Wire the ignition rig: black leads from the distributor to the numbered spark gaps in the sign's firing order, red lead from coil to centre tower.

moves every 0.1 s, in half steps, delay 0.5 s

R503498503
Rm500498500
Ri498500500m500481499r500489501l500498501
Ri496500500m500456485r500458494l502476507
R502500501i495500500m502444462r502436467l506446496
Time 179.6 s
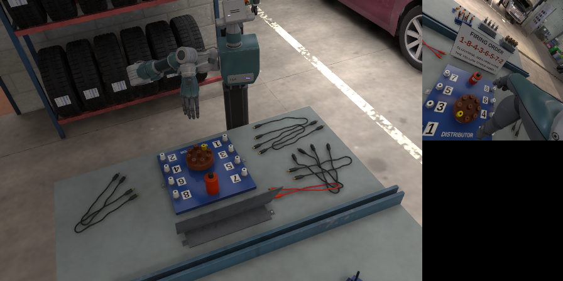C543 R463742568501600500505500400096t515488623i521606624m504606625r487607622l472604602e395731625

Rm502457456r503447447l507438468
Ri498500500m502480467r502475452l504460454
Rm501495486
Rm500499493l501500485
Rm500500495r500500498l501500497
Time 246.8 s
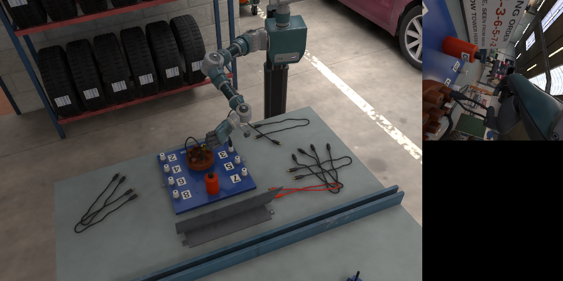C543 R469773546407536503494491401013t517527606i517567608m506543575r490540566l478539559e482735641

hold
hold
B500499500
B501496500
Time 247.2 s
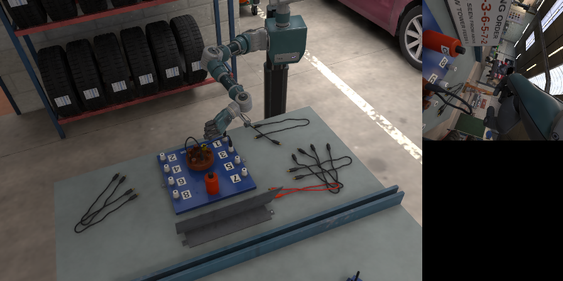C543 R469760546407536503494491401013t517527606i517567608m506544574r490540566l478539560e482729643

B502491500
B504486500
B506481500
B507477500
B508473500
B509469500
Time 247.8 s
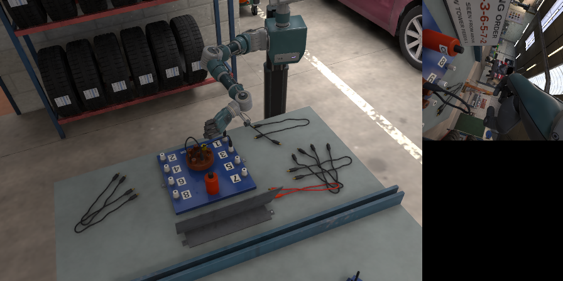C543 R469759546407536503494491401013t517527606i517567608m506544574r490540566l478539560e481728643

B511465500
B512461500
B513457500
B513454500
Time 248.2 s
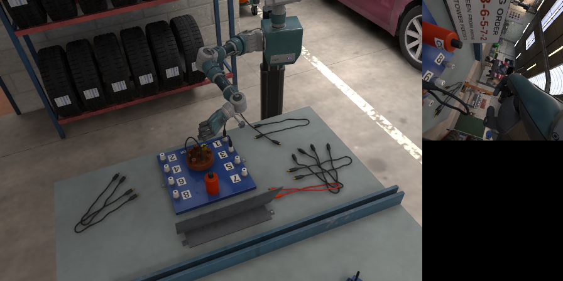C543 R462759543407536503494491401013t517527606i517567608m506544574r490540566l478539560e474728641

B514451500
B515449500
B516447500
B516445500
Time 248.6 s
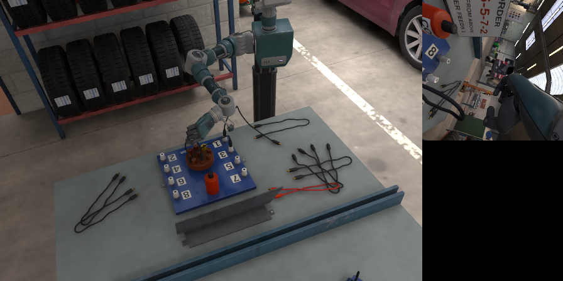C543 R449759539407536503494491401013t517527606i517567608m506544574r490540566l478539560e461728636

R502498501 B517444500
B517442500
B518442500
B517441500
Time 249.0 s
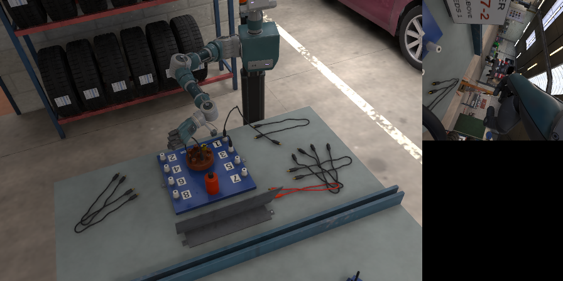C543 R429759532407536503494491401013t517527606i517567608m506544574r490540566l478539560e442728630

B517442500
B517442500
B517443500
B517444499
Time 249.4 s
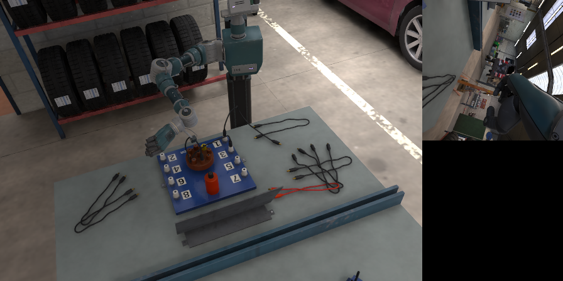C543 R407759524407536503494491401013t517527606i517567608m506544574r490540566l478539560e420728622

B516446499
B516448500
B515450500
B514453500
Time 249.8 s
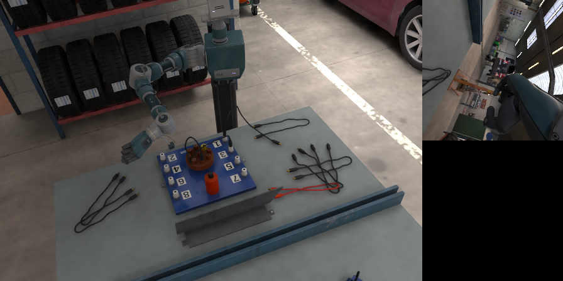C543 R384759516407536503494491401013t517527606i517567608m506544574r490540566l478539560e397728614

B513456500
B512460500
B511463500
B510467500
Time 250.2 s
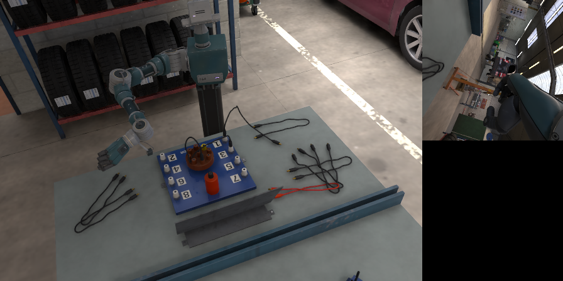C543 R362759509407536503493491401013t517527606i517567608m506544574r490540566l478539560e375728606

B509471500
B507475500
B506480500
B504484500
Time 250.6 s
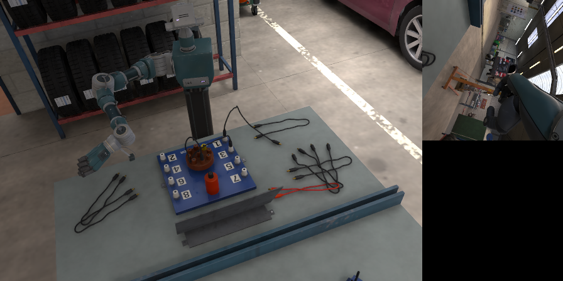C543 R344759502407536503494491401013t517527606i517567608m506544574r490540566l478539560e357728600

B503489500
B502494500
hold
hold
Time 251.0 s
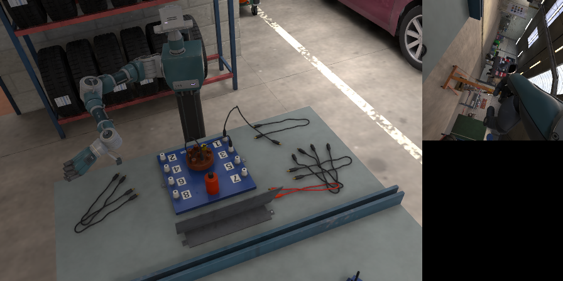C543 R332759498407536503493491401013t517527606i517567608m506544574r490540566l478539560e345728596

hold
hold
hold
hold
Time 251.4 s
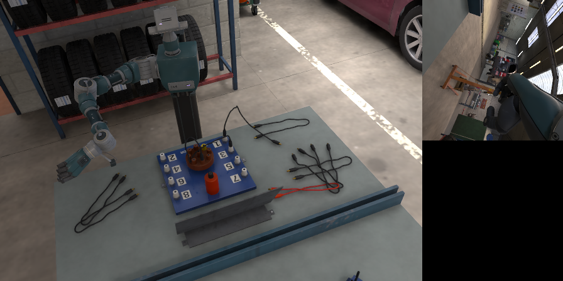C543 R327759497407536503494491401013t517527606i517567608m506544574r490540566l478539560e340728594

hold
hold
R505504511503500495500
R507510521507500488500
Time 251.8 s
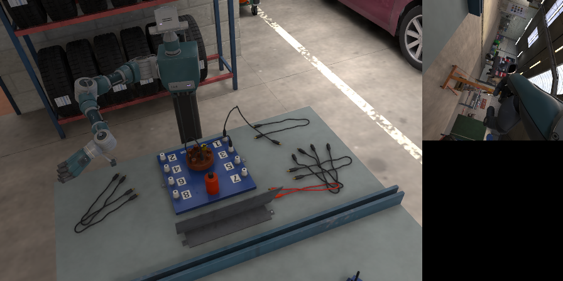C543 R328759496407536503494491401013t517527606i517567608m506544574r490540566l478539560e340728594

R509518529513498480500
R512522530518496473500
R514526531521494468500
R517528533520492464500
R517530533518490465500
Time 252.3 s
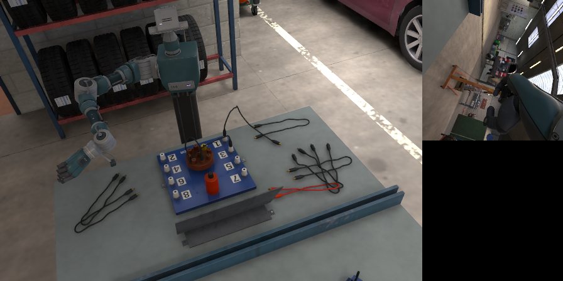C543 R328760497407537503493492401013t517527606i517567608m506544574r490540566l478539560e340728594

R516528531518486465500
R516528531518484466500
R518526530516482467500
R518526530514478467500e472508530
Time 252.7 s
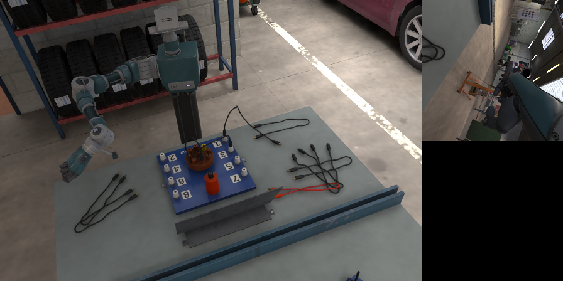C543 R330765502415552506496504400013t517527606i517567608m506544574r490540566l478539560e335728598

R518526529514476467500
R518526530515476469500
R518526530513476470500
R518526530513474470500
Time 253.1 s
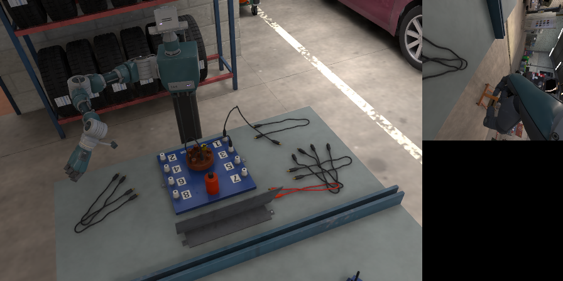C543 R333772508429570506508516402013t517527606i517567608m506544574r490540566l478539560e330730603

R518526530513472472500
R520528530513472472500
R520528530514472474500
R521528532514470474500
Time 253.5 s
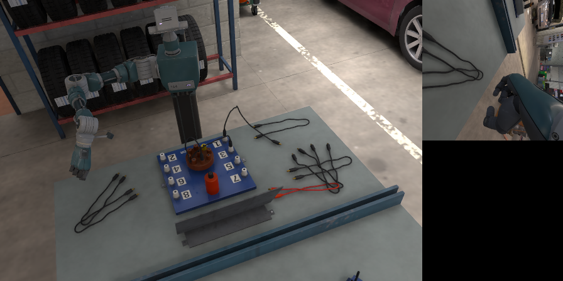C543 R337778514445584504528522406013t517527606i517567608m506543574r490540566l478539560e324732609

R521530534514470474500
R521532534514472474500
R521532536516472473500
R524532537516472473500
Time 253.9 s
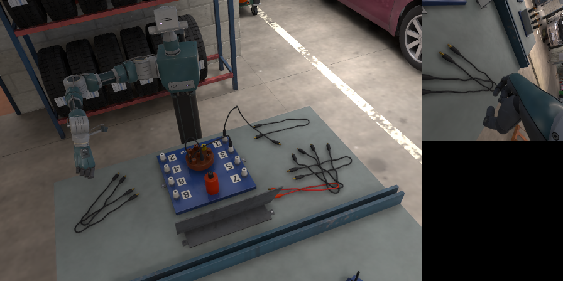C543 R342784519462593503549522416013t517527606i517567608m506544574r490540566l478539560e320736614

R524534539518474473500
R526536545520476472500
R529540548522478472500
R532546554521482470500
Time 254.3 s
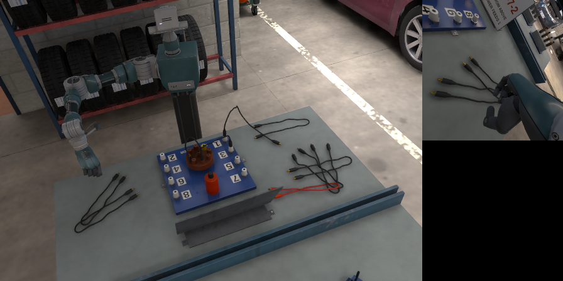C543 R346790525479598505569519430013t517527606i517567608m506544574r490540566l478539560e319740617

R533552558521486470500e500526500
R528562555520490474500e500524502
R524568545515494480500
R518562529510498489500
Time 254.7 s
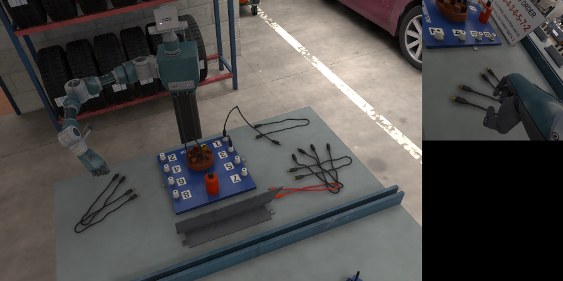C543 R351797533496599515584512446013t517527606i517567608m506543574r490540566l478539560e318744617

R510546514
R505524505
hold
hold
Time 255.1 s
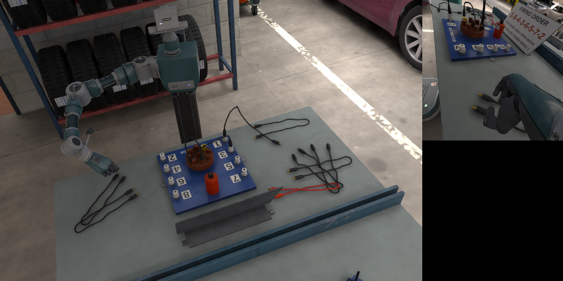C543 R358808544513595529590501457013t517527606i517567608m506543574r490540566l478539560e318749617

hold
R499498502496502501500
R496500501491504504500
R492500500485508508500
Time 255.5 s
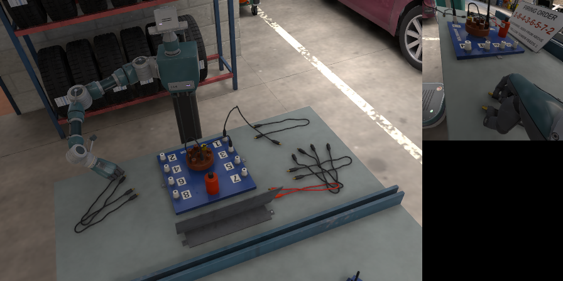C543 R360818548517593533591498458013t517527606i517567608m506543574r490540566l478539560e319753617

R491502498482510511500
R491504498476512512500
R494508500475512515500
R496508501474512513500
R499508502478510512500
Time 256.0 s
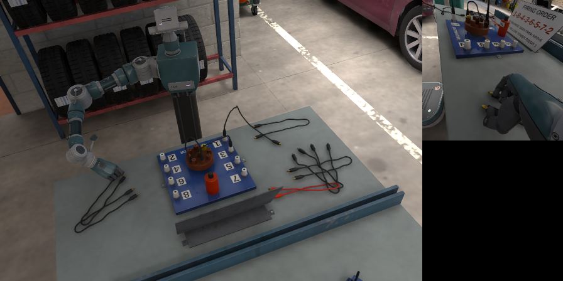C543 R359818547516594530590498456013t517527606i517567608m506543574r490540566l478539560e318753618

R501506504484508508500
R503506503489506505500
R502508501
R500510502
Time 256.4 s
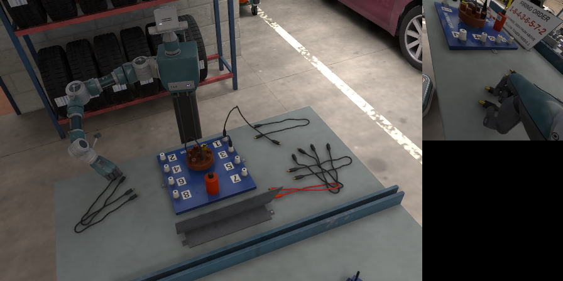C543 R357819546510598515586499450013t517527606i517567608m506543574r490540566l478539560e314751625

R499510504500500502500
R496510507
R490508511
R488508511
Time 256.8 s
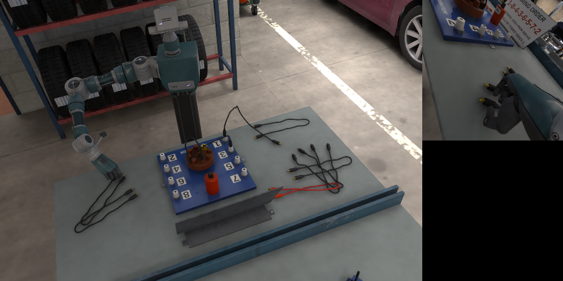C543 R356821546504600503583498445013t517527606i517567608m506543574r490540566l478539560e312750631

R494510508
R500512502
R506510499
R508506498i500499500
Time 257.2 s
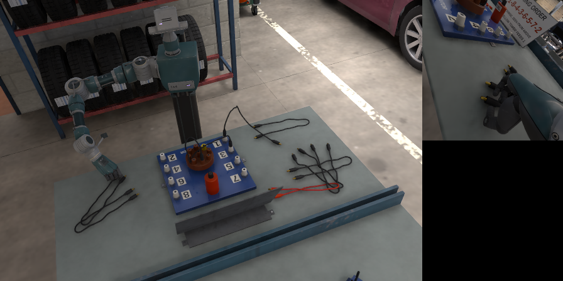C543 R356823546503600502583499444013t517527606i517567608m506543574r490540566l478539560e312751631

hold
hold
Rt500503500
Rt500505500
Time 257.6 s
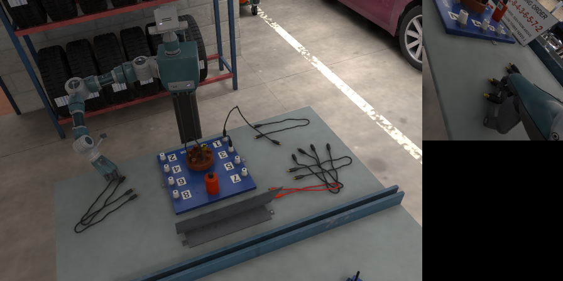C543 R354825547504600502583498444014t517527606i517568608m506543574r490540566l478539560e312751632

hold
hold
Rt500502500
hold
